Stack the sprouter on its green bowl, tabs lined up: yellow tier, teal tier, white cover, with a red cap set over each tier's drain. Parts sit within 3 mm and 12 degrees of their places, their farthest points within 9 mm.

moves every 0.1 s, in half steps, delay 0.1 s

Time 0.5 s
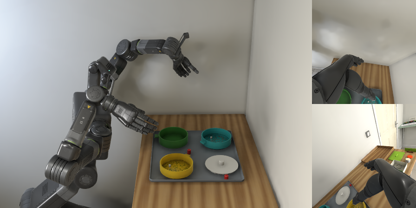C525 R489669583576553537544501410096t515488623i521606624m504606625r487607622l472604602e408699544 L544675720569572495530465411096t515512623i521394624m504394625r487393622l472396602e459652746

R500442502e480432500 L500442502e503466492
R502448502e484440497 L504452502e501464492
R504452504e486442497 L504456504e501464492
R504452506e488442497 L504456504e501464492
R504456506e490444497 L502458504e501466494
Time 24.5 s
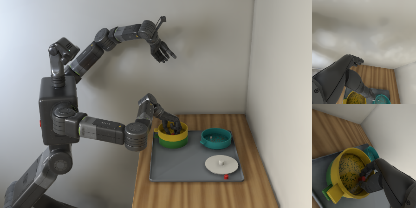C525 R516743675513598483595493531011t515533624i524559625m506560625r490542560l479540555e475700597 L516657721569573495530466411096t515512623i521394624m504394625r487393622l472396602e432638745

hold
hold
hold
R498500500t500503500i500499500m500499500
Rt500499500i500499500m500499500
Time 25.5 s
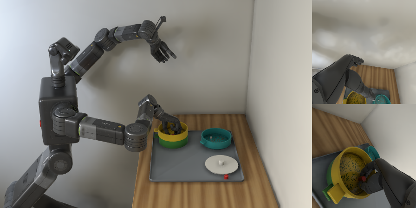C525 R516744675513598483595493531018t515530624i524562626m506564625r490542560l479540555e475700596 L516657722569573495530466411096t515512623i521394624m504394625r487393622l472396602e432638745

R496476500504494498500r500498503
R498456498508486497500r500498503
R502444496510480495500i500499500m500499500r500499503l500500502
R515434493513472493500i500499500
R527438490517466492500r500500502
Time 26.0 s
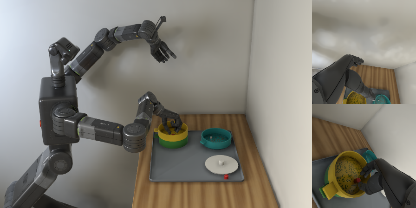C525 R517735674517598491590488542021t515529624i524564626m506565625r490540565l478540558e473698590 L516657722569573495530466411096t515512623i521394624m504394625r487393622l472396602e432638745

R547452482519464492500t500501500l500499501e475492444
R560474479519464492500e473502446
R578498473519462492500e476514458
R590516470519462492500l501499501e482524471
R596528468519464492500e491528489
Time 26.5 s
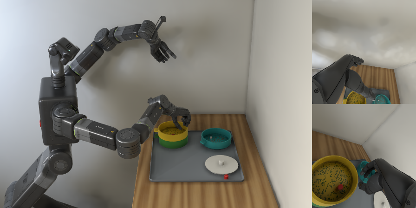C525 R533730670522597512572475565019t515530624i524564626m506564625r490540566l478539559e468699579 L516657721569573495530466411096t515512623i521394624m504394625r487393622l472396602e432638745

R598534468519466490500e501532506
R594534470519468490500
R592530470517468491500
R580528473515470491500e520562567
R566528478513474493500e523556578
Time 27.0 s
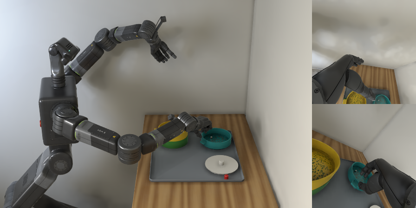C525 R556738663522592532551461577019t515530624i524564626m506564625r490540566l479539560e470709586 L516657721569573495530466411096t515512623i521394624m504394625r487393622l472396602e432638745

R545528486511480493500e518536569
R525522492508486495500
R510512497504492496500
hold
hold
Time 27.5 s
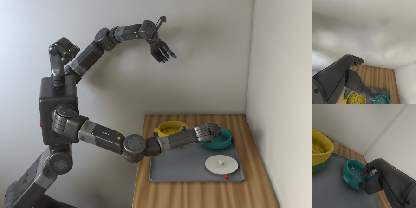C525 R563743661521589541541454579019t515530624i524564626m506564625r490540566l479539560e473714597 L516657721569573495530466411096t515512623i521394624m504394625r487393622l472396602e432638745

hold
R498498500
R498506500
R496514500
R496526502
R496532502t500503500i500497500m500497500
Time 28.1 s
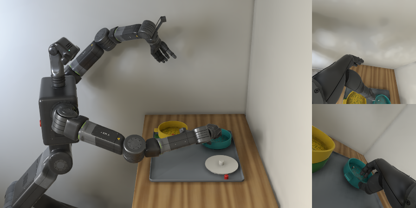C525 R563746661521589540541455579019t515530624i524564626m506564625r490540566l479539560e472715597 L516657721569573495530466411096t515512623i521394624m504394625r487393622l472396602e432638745

R498532502t500505500i500494500m500495500
R498524500t500505500m500495500
Rt500505500i500494500m500495500
R496504500t500505500i500494500m500495500
Rt500504500i500494500m500494500
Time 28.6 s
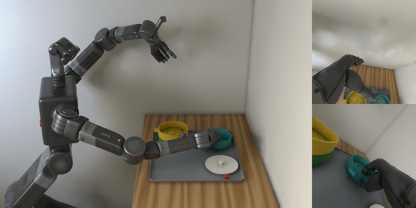C525 R563751661521589540541454579005t515537625i524557626m506557626r490540566l479539560e472718599 L516657721568573495530466411096t515512623i521394624m504394625r487393622l472396602e432638745

Rt500505500i500499499m500494500
Rt500503499i499496499m500499499
Rt501508497i498494498m499497498r500501498l500501498
Rt501513495i498491497m499494496r500500497l500500497
R496492502t501514494r500500497l501500497
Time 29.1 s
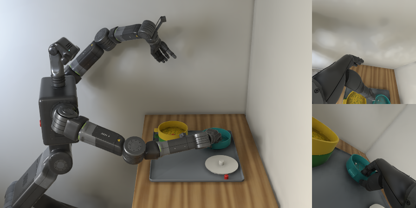C525 R563751660521589540541455579001t515539624i524554626m506555626r490540564l479539558e472718599 L516657721569573495530466411096t515512623i521394624m504394625r487393622l472396602e432638745

R496484502500502500500t502514495i498491497m500493496r500500497l501500497
R496464502500506500500i498492497r500500497
R496442502500510500500r500500497l500500498
R490418503500516498500r500500497l500500498
R476400506502522498500e489456437
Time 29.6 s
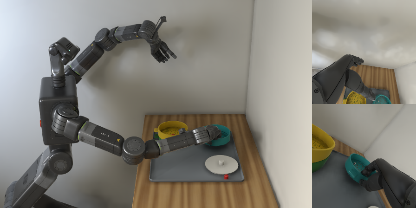C525 R563742661523589538546455577000t515538624i524553625m507554625r491540560l479539554e471715594 L516657721568573495530466411096t515512623i521394624m504394625r487393622l472396602e432638745

R453404512502526498500i499494498r500501497l500501498
R427422518502528500500
R406448524500528500500
R388470530502526502500i498493497r499501499l500501499
R378484532502524502500
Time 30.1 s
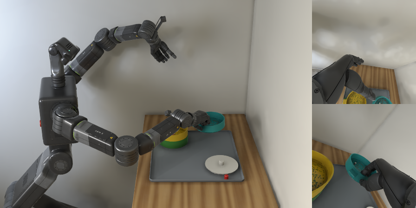C525 R546726664532589532561455565000t515539624i524553626m507554625r490541557l479540552e464703575 L516657721569573495530466411096t515512623i521394624m504394625r487393622l472396602e432638745

R376494533502524502500
R378494532502524500500r500502499l500501499
R378496532502524500500
R382494530500524500500
R390496527500522500500
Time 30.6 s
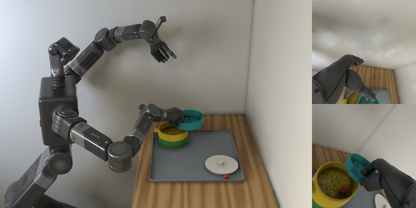C525 R518726671538589526573454551000t515539624i524553625m507554625r490543556l478542551e460708571 L516657721569573495530466411096t515512623i521394624m504394625r487393622l472396602e432638745

R406498524500520500500
R427502520500516500500
R449504514500512500500e514510525
R465506511500508500500t503515495e511504517
R476506506e505504512
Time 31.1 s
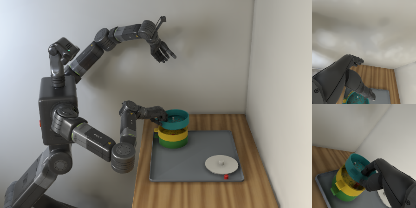C525 R502727675541589522578454541000t515539624i524553625m507554625r490543556l478542551e463711576 L516657722568573495530466411096t515512623i521394624m504394625r487393622l472396602e432638745

R486502505500502500500
R492502503498502500500
R496502502
hold
R498500502500500500500
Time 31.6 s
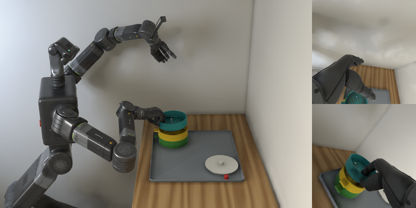C525 R500728675541589520579454540000t515539624i524553625m507554625r490543556l478542551e464712577 L516657721569573495530466411096t515512623i521394624m504394625r487393622l472396602e432638745

hold
hold
R498496500
hold
R498496502500502500500
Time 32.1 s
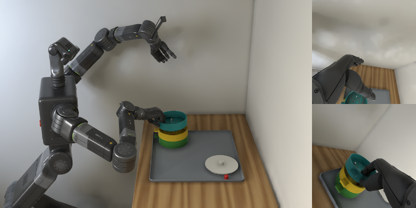C525 R500728675541589520579454540000t515539624i524553625m507554625r490543556l478542551e464712577 L516657721569573495530466411096t515512623i521394624m504394625r487393622l472396602e432638745

R498498502502506502500
R498500502502510504500
R498504502502514504500t504514495m499492496
R498506504500512502500
R498510502500506502500
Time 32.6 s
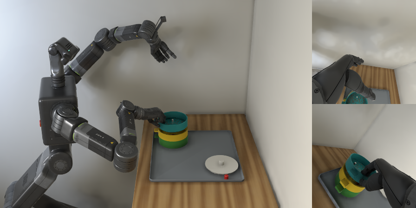C525 R500729675540590518583456533000t515539624i524553625m507554625r490543556l478542551e465713580 L516657721569573495530466411096t515512623i521394624m504394625r487393622l472396602e432638745

R498512502
R498512500
R496512502
R496510502
R496506502
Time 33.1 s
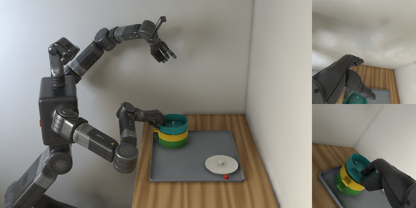C525 R500733675539590518584457533000t515539624i524553625m507554625r490543556l478542551e465715580 L516657721569573495530466411096t515512623i521394624m504394625r487393622l472396602e432638745

hold
hold
R500498500
R500498500498498500500
R500498502498496502500
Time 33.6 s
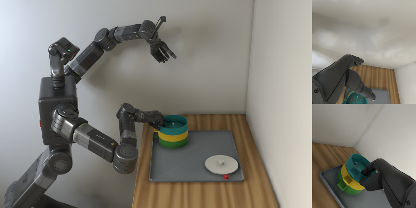C525 R501733675539590518584457534000t515539624i524553625m507554625r490543556l478542551e464716580 L516657721569573495530466411096t515512623i521394624m504394625r487393622l472396602e432638745

R498498502496496502500
R498498502498496502500
hold
hold
hold
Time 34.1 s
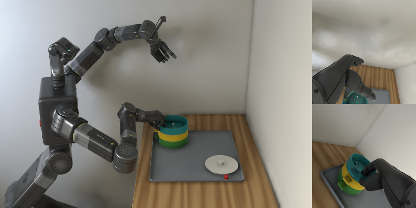C525 R501733675537591518584459536000t515539624i524554625m507554625r490543556l478542551e464715580 L516657721569573495530466411096t515512623i521394624m504394625r487393622l472396602e432638745

hold
hold
R498500502
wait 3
R498502500t502507498i499497499m499496498
R498504500t500499500i500499500m500499500
Ri500501500m500501500
Rt500498500i500501500m500501500
Rt500498500i500502500m500502500
R498496502t500497500i500503500m500503500
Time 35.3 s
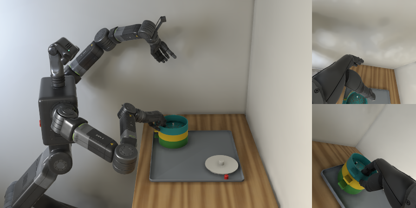C525 R501734675537591518584459536004t515537624i524555626m507556625r490543556l478542551e464715579 L516657721568573495530466411096t515512623i521394624m504394625r487393622l472396602e432638745

R496486502t500494500i500506500m500506500r500498504l500499503
R496472502t500496500r500499503
R496450502i499503500m500503500r500498507l501498506e512470505
R502436498t500499500i499502500m500501500l500499503
R520438478500502502500t500493500i500507500m500506500r500500504l500500503
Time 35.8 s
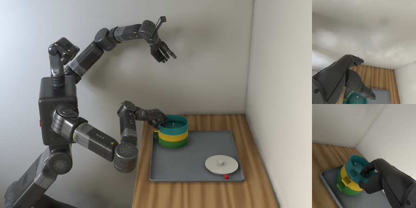C525 R501728675537591518584459536015t515532624i524561626m507562625r490541562l478540556e466711580 L516657721569573495530466411096t515512623i521394624m504394625r487393622l472396602e432638745

R542456454501504506500r500500502l500500502
R562486432501506510500m500505500r500500502
R572510424501508512500
R577526417499508512500r500500501l501500501
R577526417501508510500e464490455
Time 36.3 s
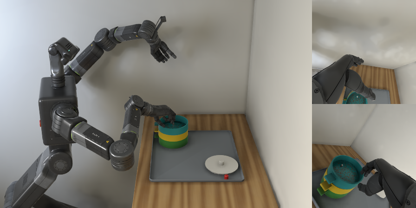C525 R513723662531593517588465532028t515525624i524568626m507568625r490541565l478540558e460707569 L516657721569573495530466411096t515512623i521394624m504394625r487393622l472396602e432638745

R577526417501508510500
R575526419501508512500l500499501
R577526419501508512500
R577526417501508512500
R577526417501508510500
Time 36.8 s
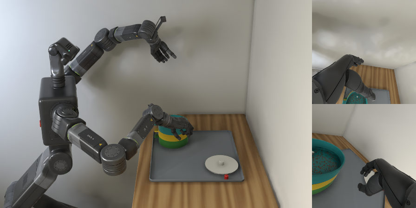C525 R532730642523596516593474527028t515525624i524568626m507568625r490541566l479539559e454705563 L516657721569573495530466411096t515512623i521394624m504394625r487393622l472396602e432638745

R577526417499508510500
R577526417499508510500
R575524419501506512500
R575524419501506510500e522496522
R575524419501508510500
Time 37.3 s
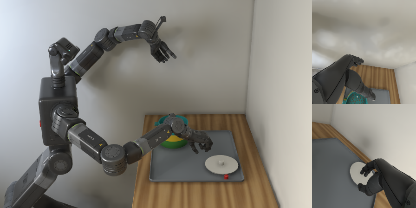C525 R551737621514598515596483521028t515525624i524568626m507568625r490541566l479539560e457706566 L516657721569573495530466411096t515512623i521394624m504394625r487393622l472396602e432638745

R575526419499508510500
R575524419499508510500
R566524430499506508500
R551522443499506506500
R529520465500504504500
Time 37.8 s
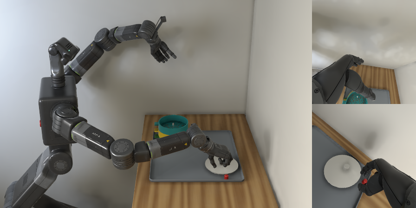C525 R568744603506599515598492516028t515525624i524568626m507568625r490541566l479539560e466705578 L516657721569573495530466411096t515512623i521394624m504394625r487393622l472396602e432638745

R513516483
R503510494498502500500
hold
R498498502
hold
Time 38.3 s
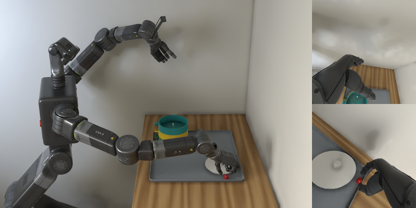C525 R571748599504599515599493514028t515525624i524568626m507568625r490541566l479539560e468705581 L516657721569573495530466411096t515512623i521394624m504394625r487393622l472396602e432638745

hold
hold
hold
R496494502
hold
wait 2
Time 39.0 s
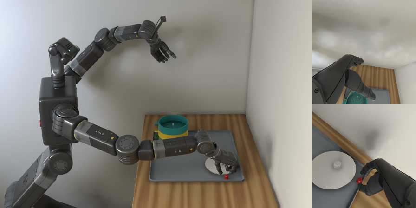C525 R571748599505599514599493514028t515525624i524568626m507568625r490541566l479539560e468705581 L516657721569573495530466411096t515512623i521394624m504394625r487393622l472396602e432638745

R498502500
R498508500
R496520502
R496524502t500502500i500495500m500497500
R496524502t500505500i500493500m500495500
R498516500i500493500m500495500
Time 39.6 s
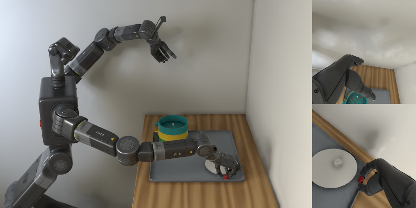C525 R571752599504599514599493514023t515527624i524564626m507566626r490541566l479539560e468707582 L516657721569573495530466411096t515512623i521394624m504394625r487393622l472396602e432638745

R498508502t500504500i499493499m500494499
Rt500504500i499493499m500494499
Rt500504500i500494500m500495500
R496496500t500499500i500495500m500496500
Rt500503499i500499499m499499499
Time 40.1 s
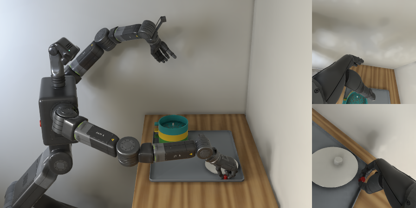C525 R572754599505599514599493514012t515530625i524556626m507559626r490541566l479539560e468708582 L516657721569573495530466411096t515512623i521394624m504394625r487393622l472396602e432638745

Rt501507498r500500497l501500498
hold
R496492502i499497499m500497499r500500497l501500497
R496482502i499495499r500500497
R493464509500502500500l500500498
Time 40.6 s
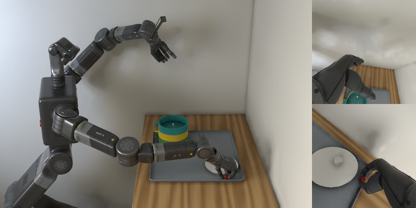C525 R571753599505599514599493514010t515533624i524557625m506559625r490540562l479539556e468708582 L516657721569573495530466411096t515512623i521394624m504394625r487393622l472396602e432638745

R487446517500506500500t500505499i499496499r500501498l500501498
R475434540500508500500e487476471
R461432564500508500500e485476467
R449440585500508500500r499501499l500501499e485480471
R444452595500508500500
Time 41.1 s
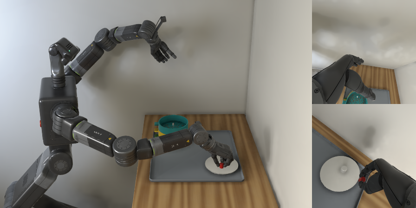C525 R565740610506599514599493509010t515532624i524556625m506559625r490541560l479540554e464703575 L516657721569573495530466411096t515512623i521394624m504394625r487393622l472396602e432638745

R442460601500510500500
R440466601502510500500
R440466601502508502500
R440466601500508502500
R441462603500508500500e520484528
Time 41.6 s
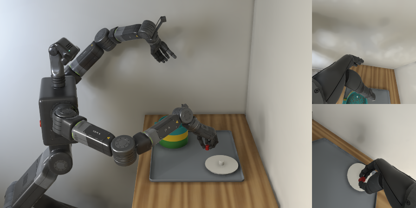C525 R552731634507599514600493501010t515532624i524556625m506559625r490542559l478541554e465702576 L516657721568573495530466411096t515512623i521394624m504394625r487393622l472396602e432638745

R440464601500508500500
R438464602500508500500
R440466601500508502500
R440464601500508502500
R440464601500508500500e530480564
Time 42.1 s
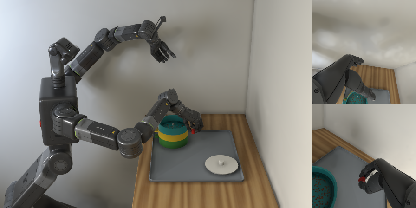C525 R538723658507599514600493494010t515532624i524556625m506559625r490542559l478541554e471698586 L516657721569573495530466411096t515512623i521394624m504394625r487393622l472396602e432638745

R440464601500510500500e530476574
R440464601500510500500e529476582
R440470601500508500500e525480586
R439478604500508500500e522482594
R446504593500510500500e515494585
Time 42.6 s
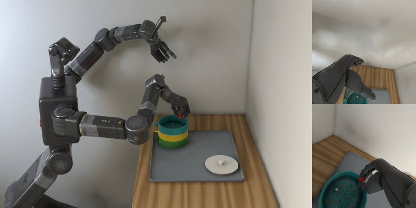C525 R524716682509599513599493486010t515532624i524556625m506559625r490542559l478541554e478693605 L516657722569573495530466411096t515512623i521394624m504394625r487393622l472396602e432638745

R456534574500510502500
R472552547500510502500
R484552523500506500500
R493540507500504500500
R496528500500502500500
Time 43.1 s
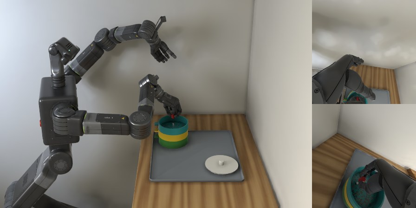C525 R518726693509599512598493480010t515532624i524556625m506559625r490542559l478541554e479698615 L516657722568573495530466411096t515512623i521394624m504394625r487393622l472396602e432638745

R496516500
R496508500
R498504500
hold
hold
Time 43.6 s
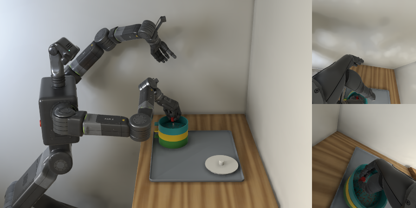C525 R518729693509599512598494479010t515532624i524556625m506559625r490542559l478541554e479699615 L516657722569573495530466411096t515512623i521394624m504394625r487393622l472396602e432638745

R498498500
hold
hold
hold
R498498500
R498500500
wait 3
R498498500496500498500
R498500502492500499500
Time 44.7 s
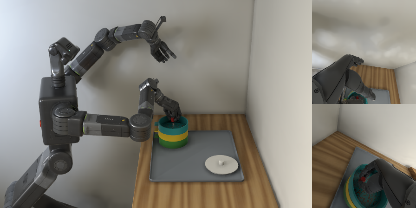C525 R518729693509599512598494479010t515532624i524556625m506559625r490542559l478541554e479699615 L516657722569573495530466411096t515512623i521394624m504394625r487393622l472396602e432638745

R498504504490500499500
R500506504488500499500
R500510502
R498510502
R498514500
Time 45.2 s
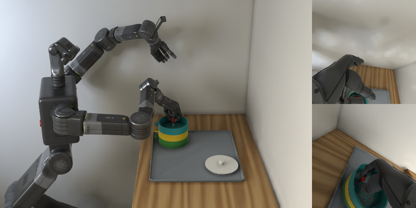C525 R518731693510599505597491480010t515532624i524556625m506559625r490542559l478541554e479699618 L516657722569573495530466411096t515512623i521394624m504394625r487393622l472396602e432638745

R498512500500500500500
R498512500
R498510500
hold
hold
